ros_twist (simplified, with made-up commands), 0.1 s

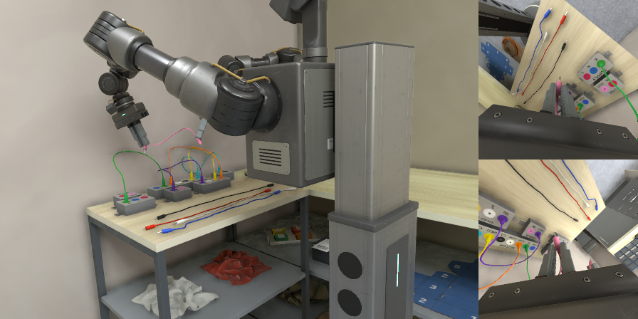R 551 23 242, -2 50 -86, -82 49 30, 10. L 566 235 241, -24 -28 -93, 87 36 -33, 10. Base. Camera -517 761 380, 74 -64 -18, -66 -75 -5

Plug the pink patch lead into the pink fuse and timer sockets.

right_twist: {linear: {x: 0.101, y: 0.046, z: -0.007}, angular: {x: 0.17, y: -0.21, z: -0.27}}
right_gripper: {position: 0.000}
left_twist: {linear: {x: 0.176, y: 0.002, z: -0.008}, angular: {x: -0.30, y: -0.25, z: 0.55}}
left_gripper: {position: 0.000}
cmd_vel: {linear: {x: 0.000, y: 0.000}, angular: {z: 0.00}}
